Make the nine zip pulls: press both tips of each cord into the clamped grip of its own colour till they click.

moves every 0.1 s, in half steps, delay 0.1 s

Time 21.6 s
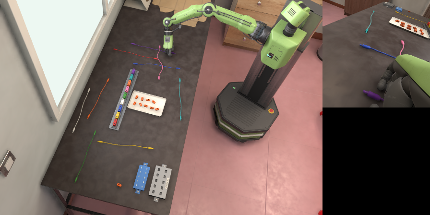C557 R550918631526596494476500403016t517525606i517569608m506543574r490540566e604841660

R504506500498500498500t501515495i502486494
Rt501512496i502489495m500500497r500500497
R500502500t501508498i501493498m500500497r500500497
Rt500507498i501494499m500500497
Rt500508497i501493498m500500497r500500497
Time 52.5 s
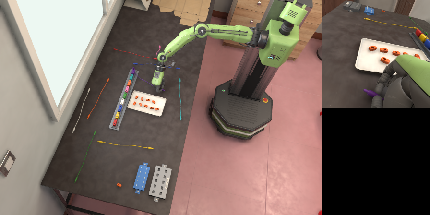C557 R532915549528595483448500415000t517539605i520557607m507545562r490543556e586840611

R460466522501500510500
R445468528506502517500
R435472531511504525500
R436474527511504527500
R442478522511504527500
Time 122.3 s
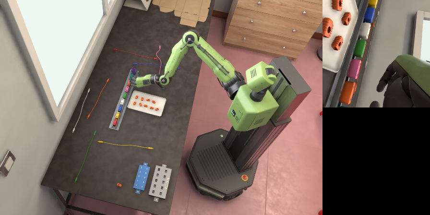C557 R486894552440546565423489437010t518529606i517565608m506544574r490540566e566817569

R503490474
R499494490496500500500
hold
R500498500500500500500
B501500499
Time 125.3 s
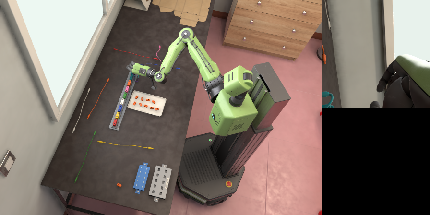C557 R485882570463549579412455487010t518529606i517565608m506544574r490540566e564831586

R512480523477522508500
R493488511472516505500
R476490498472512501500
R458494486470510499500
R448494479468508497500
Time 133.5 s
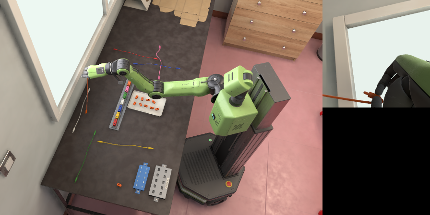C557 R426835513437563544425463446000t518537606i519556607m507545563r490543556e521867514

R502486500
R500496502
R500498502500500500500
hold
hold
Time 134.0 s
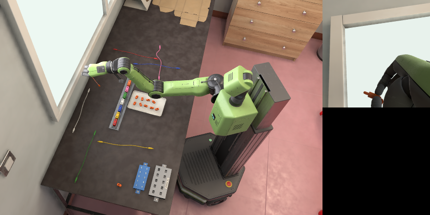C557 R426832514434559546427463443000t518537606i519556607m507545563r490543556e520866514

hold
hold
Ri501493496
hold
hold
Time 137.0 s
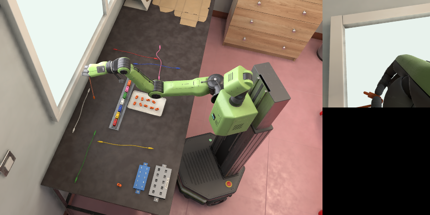C557 R426832514434559546427463443000t518537606i519555607m507545563r490543556e520866514

hold
hold
hold
hold
Rt500505499i501493495
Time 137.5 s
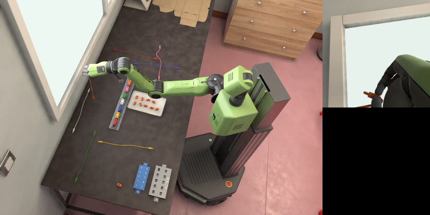C557 R426832514434559546427463443000t518537606i519555607m507545563r490543556e520866514

hold
hold
hold
R500508498492502499500
R500518496484504498500
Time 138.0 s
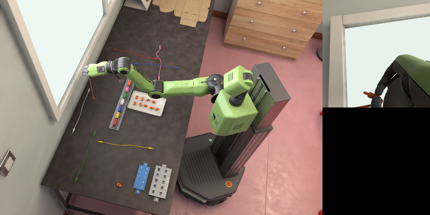C557 R426832514434560546427463443000t518537606i519555607m507545563r490543556e520866514

R501528494477506496500
R503534494473508495500
R503538494469510495500
R503540494467512495500
R506542495465512496500
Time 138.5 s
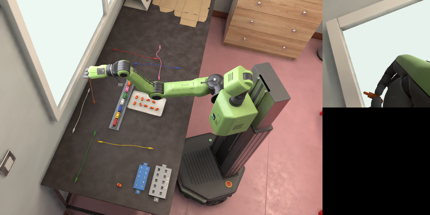C557 R426841512440572535421454459000t518537606i519555607m507545563r490543556e521870515

R508538499465514496500
R511536505468514497500
R515532512468516501500
R521524526470518505500
R524514538473518511500
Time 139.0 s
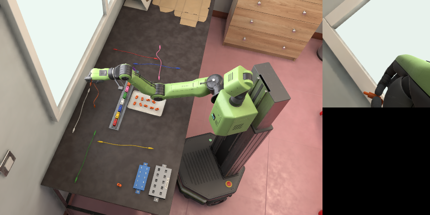C557 R430851513444581519417446487000t518537606i519555607m507545563r490543556e524878518

R527506545476518519500
R530502553480516524500
R532502555489510529500
R535504551496504535500
R539508548500498536500
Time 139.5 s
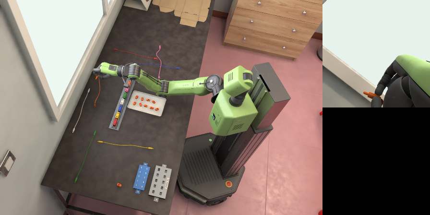C557 R437853526430570513430429507000t518537606i519555607m507545563r490543556e533890533

R543512546502492534500
R544520538505484530500
R543526526510476523500
R535532508516472516500i502493495
R528536497521474508500
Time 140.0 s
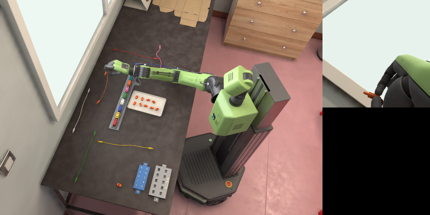C557 R448857535412548505452412495000t518537606i519555607m507545563r490543556e554895563

R522536498526484501500
R521532506532496497500
R524526516535504492500
R527522523535506490500
R531518529533506489500
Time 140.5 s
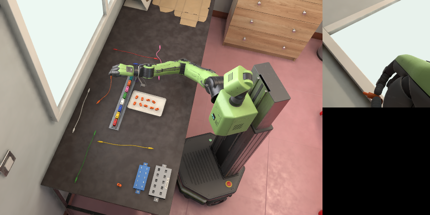C557 R454865537412547511452418468000t518537607i520555607m507545563r490543556e565888576

R533516531533506487500
R531516531533506485500t501506497
R529518529532506481500t501508496i501492494
R527520525530506479500t501509495i501490493
R522522520528506479500t501511494i501489492
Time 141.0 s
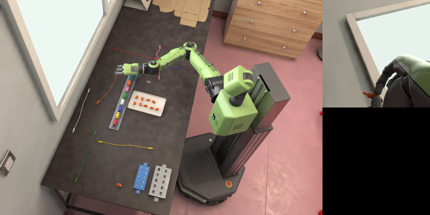C557 R462870546421553531439440448000t518537606i521555607m507545563r490543556e572864590

R518524516530508481500t502512494i501488491
R514528515530512481500t502513493i502487490
R514530515531514485500i503487491
R516532514531514487500
R520536518531514491500
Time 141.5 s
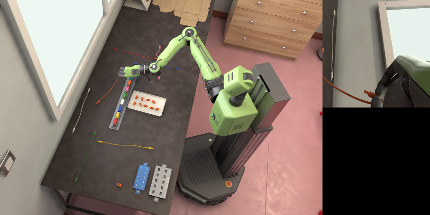C557 R467877551434553553426466442000t518537606i519555607m507545563r490543556e567831588

R524538520533514491500
R527538523533514491500
R529538523533512491500
R531538525531512491500
R531538523529510491500
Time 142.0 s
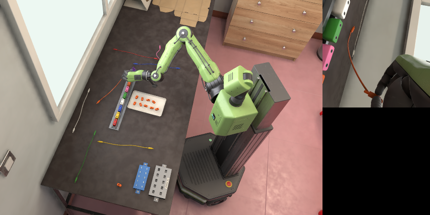C557 R475886558445538575417490444000t518537606i519555607m507545563r490543556e559822581

R520542514519508494500
R507544507508508497500t501511495i502488492
R502542502500506500500t501509496i502490493
R502534502t501511495i502488492
R502518502t501510495i500489492
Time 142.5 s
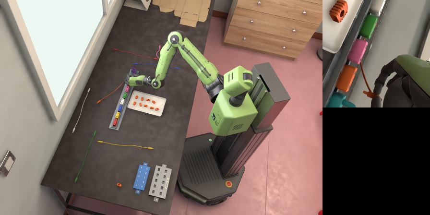C557 R478896560452531582414499449000t518537606i523555607m507545563r490543556e547820570

Rt501505497i497494495r500500499
R500500500t502505498
Ri501494496
hold
hold
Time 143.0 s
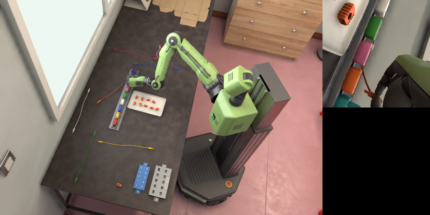C557 R478898560452531582414499450000t518537606i519555607m507545563r490543555e545820568

hold
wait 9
R500504504502498496500t500507497i501493495r500500501
R499510506503498494500t500508496i502491494
R498516504
R500518500t501509496
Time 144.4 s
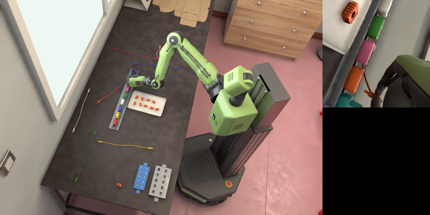C557 R478899561452531582414502449000t518537606i519555607m507545563r490543556e545821569

R500514498
R502510500500500500500
R502508498
R502508496
Rt501511494i502489492
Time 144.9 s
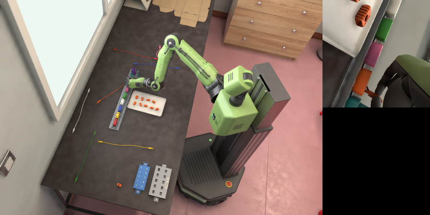C557 R478902561452531582414502449000t518537606i519555607m507545563r490543556e542821566

Rt502513493i503487491
Rt502515491i503485489
Rt503516490i502483487
Rt504518489i504481486
Rt504517490i504482487
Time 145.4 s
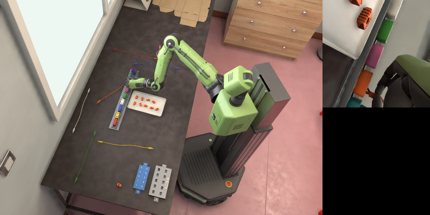C557 R478903561452531582414502449000t517538606i519556607m507545563r490543556e541822565

R502502498t504522485i505479482
R506504497t505525482i506476479
R506506499t506528479i507474476
R504508500t506527479
R504512500
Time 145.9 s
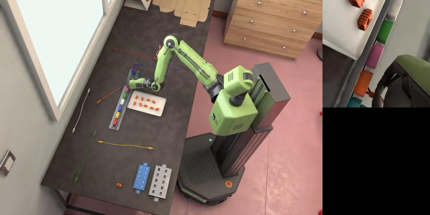C557 R479903561453531582414502449000t517539606i519556608m507545563r490543556e541822565

R504514502500500498500
R504516502
R506518501498500498500
R506518499
R506518501500500496500t506524481i508472474
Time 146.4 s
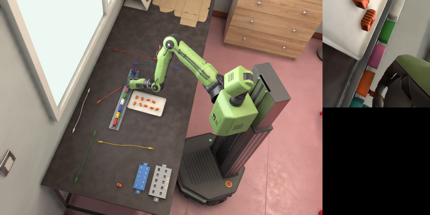C557 R479904561453531583413501450000t517540606i518557608m507545563r490543556e540822564

R504512500
R504514500
hold
hold
R504506500
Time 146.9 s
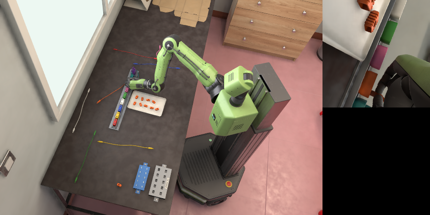C557 R479905561453531583413502450000t517541605i518558608m507545563r490543556e540823564

R504500500t505519487i506476482
Rt502507496i502490495
Rt500499500i500501500
Rt500498500i500502500
R502500500500500500500t500496500i500503500
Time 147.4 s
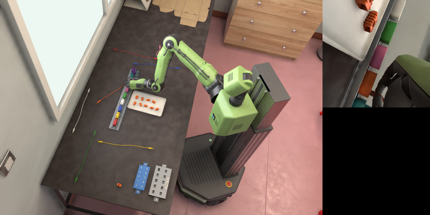C557 R479904561453532583413502450000t517541606i518558608m507545563r490543556e541823565

Rt500495500i500503500
Rt500491501i499506499m500499505r500498504
Ri499506499m500499506r500497506
Rt500494501i499503499m500500507r500497507
Ri500499500m500500506r500499506
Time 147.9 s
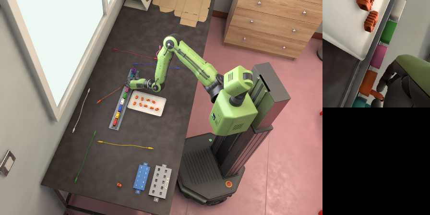C557 R480905561453532583413502450008t517532606i517566608m507544567r490541559e541822565

Rm500500505
hold
Rt501500500i500499500m500500502r500500501
Rr500500501
hold
R502498496
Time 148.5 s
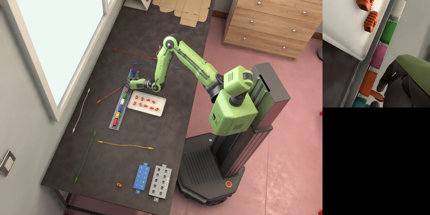C557 R480905561453532583413502450010t518529607i518565608m507544574r490540566e541822565

R509490485500498500500
R515480472500494500500
R517464470496494500500
R515454474492494501500
R514460478486496503500
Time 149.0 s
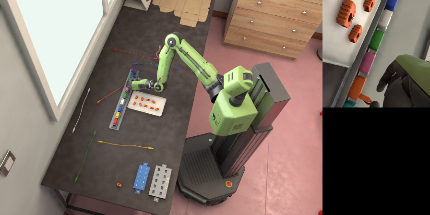C557 R483899555450533580415501447010t518529607i518565608m507544574r490540566e543820566

R512472479480498504500
R508482479480500504500
R508486483484500504500
R505492491490500503500
hold
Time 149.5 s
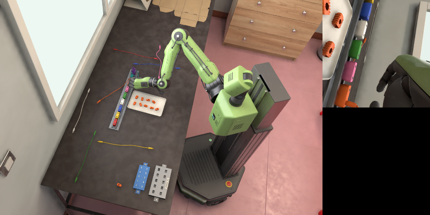C557 R485893550448543573416490446010t518529607i518565608m507544574r490540566e552820575

hold
B499500501
B491500511
B477499529
R504496498 B464498547
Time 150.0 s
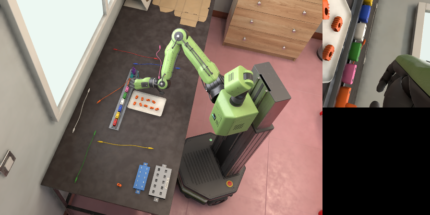C557 R486894548447544572417490445010t518529607i518565608m507544574r490540566e553820575

B459498553
R502498498 B462498547
B473499534
hold
R496504500
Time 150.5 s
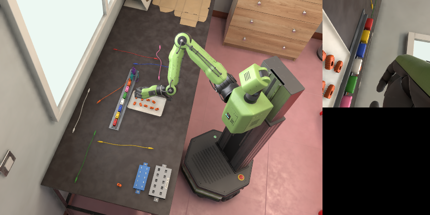C557 R494893530435544563427489432010t518529607i518565608m507544574r490540566e555819566

hold
R500500502
hold
hold
hold
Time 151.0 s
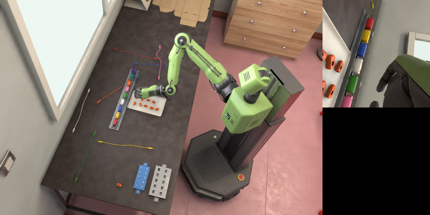C557 R494893531436544563427489433010t518529607i518565608m507544574r490540566e555820567

hold
hold
R501496510496506504500
R502492522493514507500
R505488532489520509500
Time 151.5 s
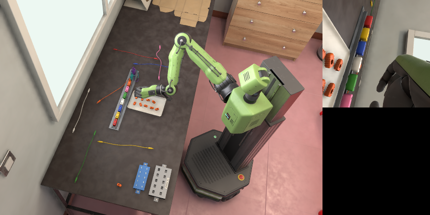C557 R494893533437544565425487436010t518529607i518565608m507544574r490540566e555820568

R506486538485522512500
R506484542485526514500
R507482546484528516500
R505484546484528516500
R503484546482528516500
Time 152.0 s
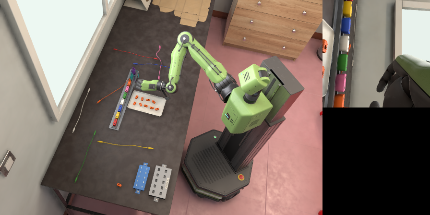C557 R496889544447546571415469457010t518529607i518565608m507544574r490540566e561828576

R501484544479526514500
R496486543477526512500
R490488539475524511500
R483492532475522509500
R474496525473518507500
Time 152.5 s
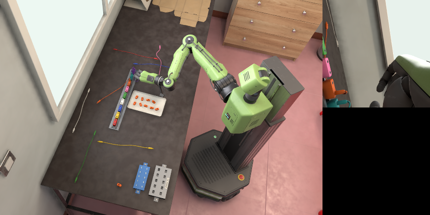C557 R495886555459557571413453486010t518529607i518565608m507544574r490540566e570845586

R464498518471516507500
R455502511468514505500
R450504503466514503500
R445506496466514502500
R441506492468512499500
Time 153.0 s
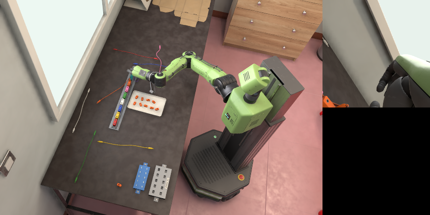C557 R484887558466575557414451515010t518529607i518565608m507544574r490540566e573875581

R436508488468512497500
R436510484468512497500
R435512479467510495500
R435514475467510495500
R435518471465510496500
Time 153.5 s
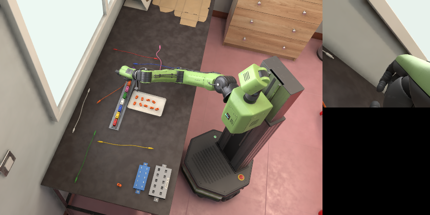C557 R467891552475591533415463538010t518529607i518565608m507544574r490540566e559891560

R434522467465510496500
R436526460466508498500
R437530454466508498500
R437536450466510498500
R438540448466510500500
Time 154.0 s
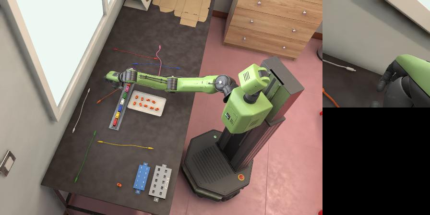C557 R449898540481598504418482554010t518529607i518565608m507544574r490540566e546888540

R444544445468512501500
R450544447470512501500
R459540454474510503500
R470536463480508504500
R484536482488504503500
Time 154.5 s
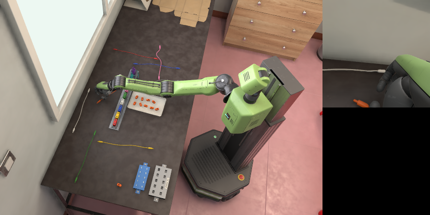C557 R435909525480596479423498564010t518529607i518565608m507544574r490540566e538878525

R496532496496502500500
R500520500
hold
hold
R502500502
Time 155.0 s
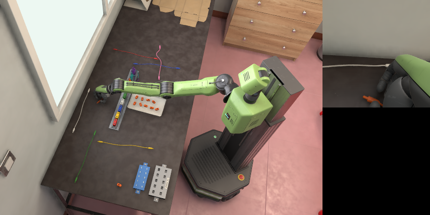C557 R434915523480595476424500565010t518529607i518565608m507544574r490540566e537877522

hold
hold
R500506500
R500512502
R502514500
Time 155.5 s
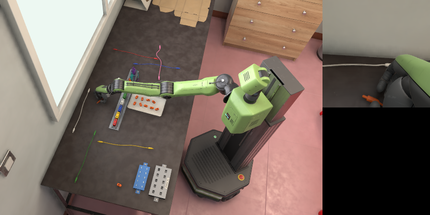C557 R434916523480595476424500565010t518529607i518565608m507544574r490540566e537877522

R502512500t500503500i500497500
R500510500t500504499i501496499r500500499
R500508500t500502500i500498500r500499500
R500506500t500504498i501496498m500500499r500500499
Rt500508496i501492496m500500497r500500497
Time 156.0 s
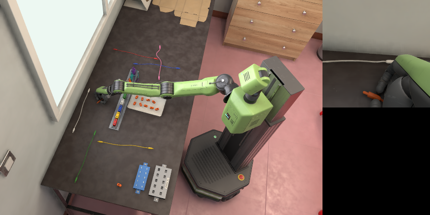C557 R434918523479595476424500565005t518532606i518562607m507544574r490540566e537878522

Rt501509496i502491496
Rt500508497i501492497m500500497r500500497
Rt501510496i502491496m500500497r500500497
Rt500505498i501495498m500500497
Rm500500497r500500497
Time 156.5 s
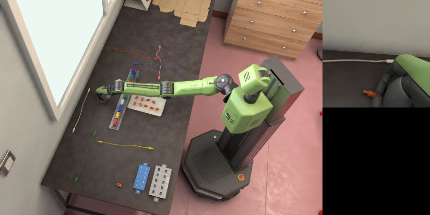C557 R434918523480595476424500565000t518538604i519557606m507544569r490540561e537878522

Rt500506498i500493497m500500497r500501497
Rt501507497i501492496m500500497
Rt501509496i502491495m500500497r500501498
R500500500t501510494i502489494m500500497r500501498
R500488498m500501498
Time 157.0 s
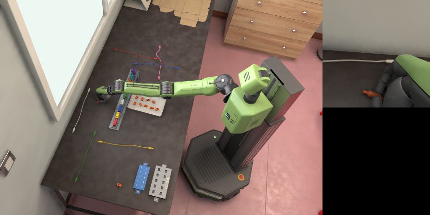C557 R434918523480595476424500565000t518538604i520557606m507544565r490541557e538878522

R502474500502500500500t501510495r500501499
R505464512506498501500t501506498i501493497m500501499r500501499
R511462527512496503500t501504499i501495497
R517458547519494506500
R526458560527492507500
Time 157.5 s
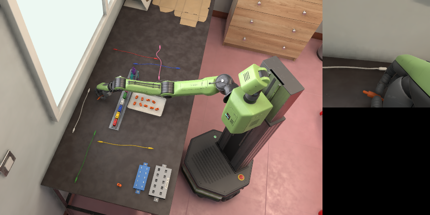C557 R436911528479596482423495563000t518538605i519556607m507545563r490543556e538880525

R535458563531490507500
R543456564533490509500t500506497i501494496
R548458559533492509500t501507496i502492495
R554462553533492509500t501509496i502491495
R557466546535492506500t501510495i502490494
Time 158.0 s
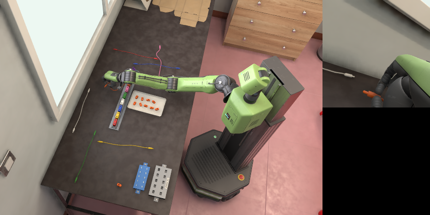C557 R447899545471595508420471552000t518538605i519556607m507545563r490543555e547888541

R560470540535490506500t501512494i502488493
R562474534535490506500t501512493i502488492
R565478527535490504500t502513493i503486492
R565480523534490502500
R562482520534490502500
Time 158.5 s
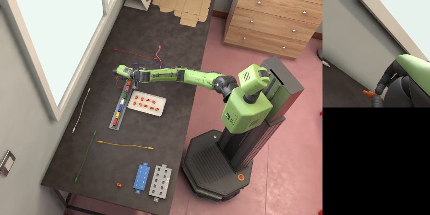C557 R464892556464586536418452531000t518538605i519556607m507545563r490543555e561890562

R560484518534492500500
R558486516534492497500
R552488513534492495500
R543492512534492495500
R537494508533492493500
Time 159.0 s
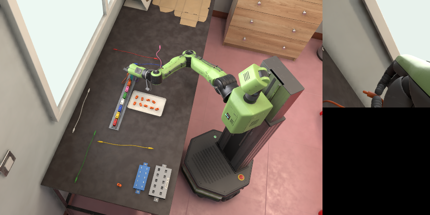C557 R479887562460571558416447507000t518538606i519556608m507545563r490543555e572874582

R531494505533492491500
R522498500533492491500
R516500496533490489500
R507504493533488489500
R501506490531486487500t501512494i502488492
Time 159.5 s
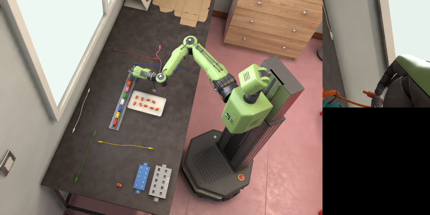C557 R486885563459553575412456484000t518538606i519556608m507545563r490543555e572848587

R495510486529484485500t501510495i502490493
R488512485527482485500t501508496
R484512484524480483500t500505497i499493495
R482514482524480483500
R480514482522480484500i501494496
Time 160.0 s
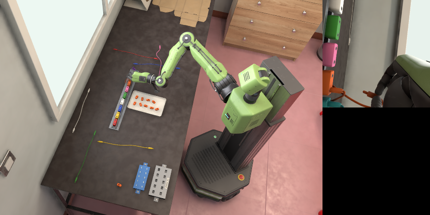C557 R482888559453539579412475460000t518538606i519556608m507545563r490543555e565834581

R478514482522478482500
R480514484520478482500
R482516486518480484500
R489522489511490491500
R495532494504500496500
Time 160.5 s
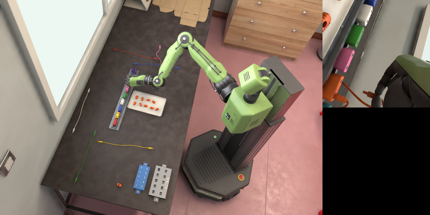C557 R477892555444531576419498441000t518538606i519556608m507545563r490543555e561829577

R498532498
R500526500500502500500
R502514502t501506498
hold
hold
